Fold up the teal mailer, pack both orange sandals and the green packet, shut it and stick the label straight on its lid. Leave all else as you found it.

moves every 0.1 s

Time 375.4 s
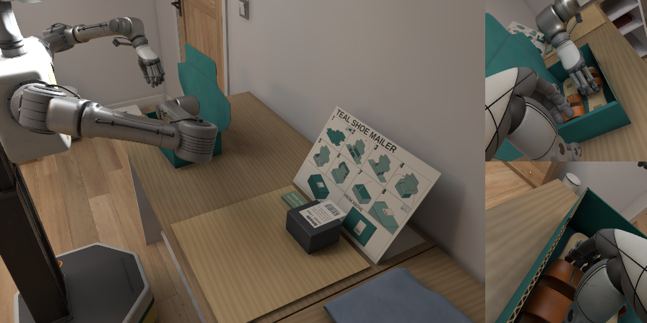C535 R435702576500600500448500585100t509493633i525610635m506609635r489609632e469633472 L405662633506600493434509574035t514475634i525424635m506423635r489423631e303628669

hold
R499484498
R500467498
R501454497500501500500
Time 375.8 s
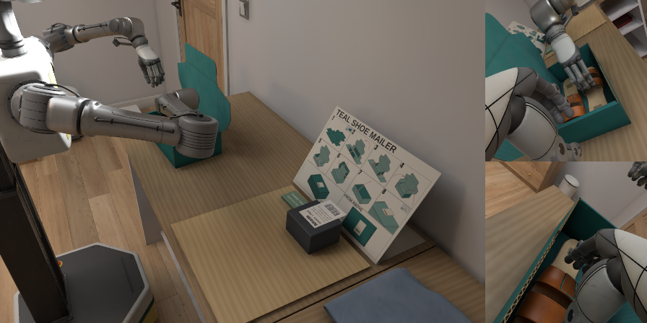C535 R435693575500600500448500585100t509493633i525609635m506609635r489609632e470629471 L405662633506600493434509574035t514475634i525424635m506423635r489423631e303628669

R503451494500502500500t500503500i500497500m500498500r500499500
R513454486500507500500t501506500i500493500m500494500r500496500
R523463477500512500500t501509500i500491500m500491500r500492500
R530477469500516500500t501506500m500495500r500490500
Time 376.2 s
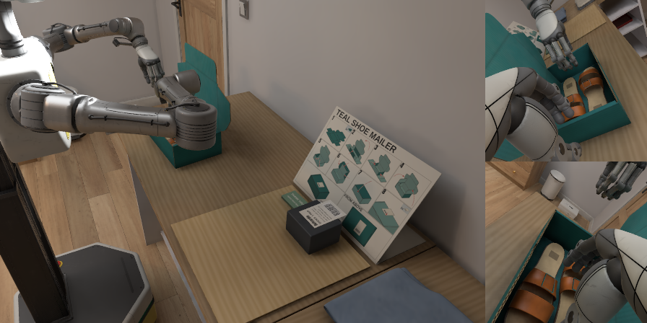C535 R442675569501600501460500591084t510501634i525601635m506602635r489603632e471617462 L405662633506600493434509574035t514475634i525424635m506423635r489423631e303628669

R534489464500517500500t501506500i500494500m500495500r500496500e494487457
R535496463500518501500i500497500m500499500r500496500
R535497464500519500500t500510501i500494501m500496500
R535498464499519500500t500501500i500499500
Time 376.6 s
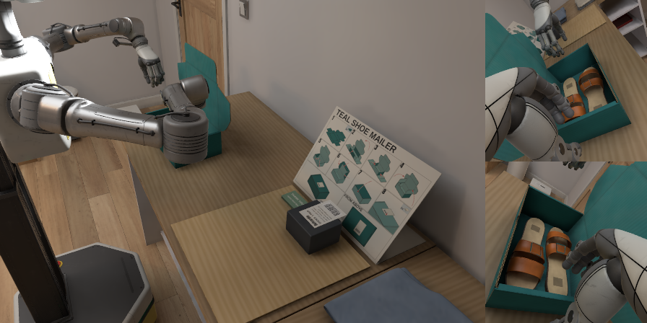C535 R457673553500600501486499599073t512508634i525595636m506599635r489598632e467613443 L405662632506600493434509574035t514475634i525424635m506423635r489423631e303628669

R535498464499518500500
R536498464500518500500
R536498464500518500500
R537499465499518500500
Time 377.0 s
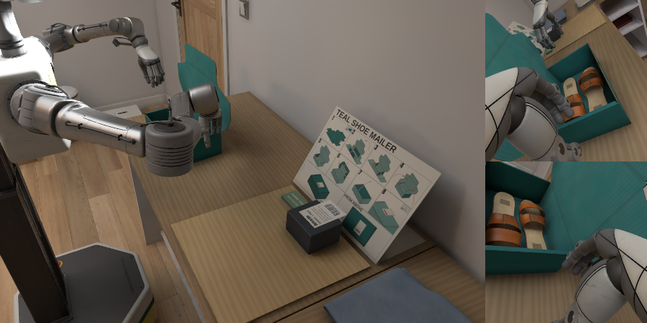C535 R473673538499600500514500599075t511505634i525596635m506597635r489598632e461610427 L405662632506600493434509574035t514475634i525424635m506423635r489423631e303628669

R539500467499518499500
R541501469500518499500e489494482
R543502471500518499500
R544503473500518499500
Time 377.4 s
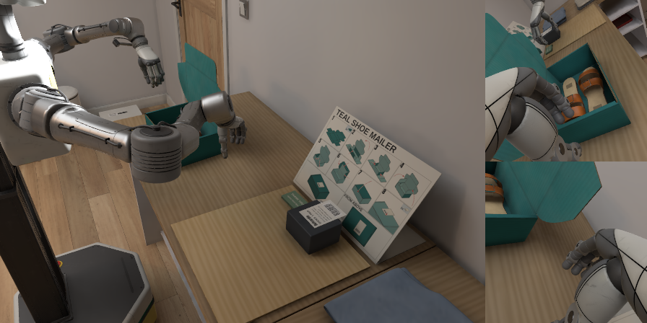C535 R489674526500600500537500593075t511505634i525596635m506597635r489598632e456608419 L405662632506600493434509574035t514475634i525424635m506423635r489423631e303629669

R545503474500517500500
R545504475500517500500
R545505475499517499500
R545505475499517499500
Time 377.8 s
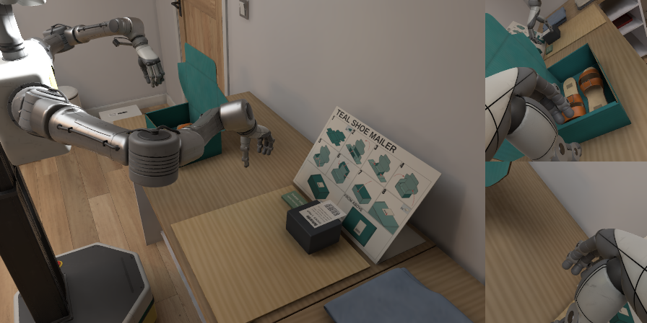C535 R512676514499600500562501579075t511505634i525596635m506597635r489598632e454609417 L405662632506600493434509574035t514475634i525424635m506423635r489423631e303629669

R545504475500517499500
R545504476500517499500e506505507
R545505476500517499500e506505510
R544508476500517499500
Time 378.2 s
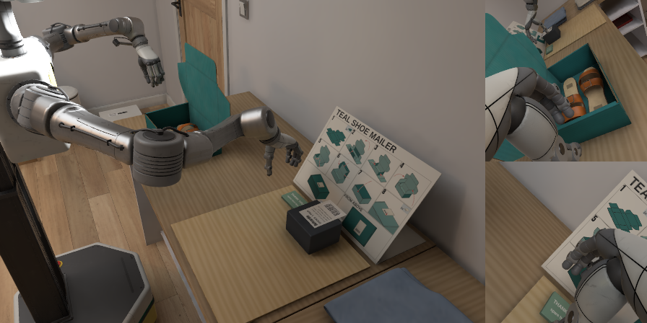C535 R532678503499600500580500560075t511505634i525596635m506597635r489598632e456611419 L405662632506600493434509574035t514475634i525424635m506423635r489423631e303628669

R541513478499516499500
R529518485499511499500
R515523493500506499500
R505520498
